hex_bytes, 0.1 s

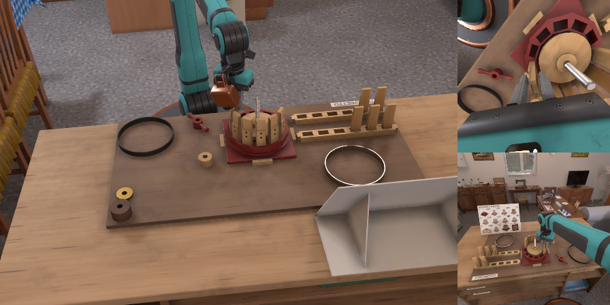R -23 917 1258, 0 100 0, 91 0 -42, 24. Camera 1049, -3 66 75, 100 4 0

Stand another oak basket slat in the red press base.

7FB80B74D800800800C85
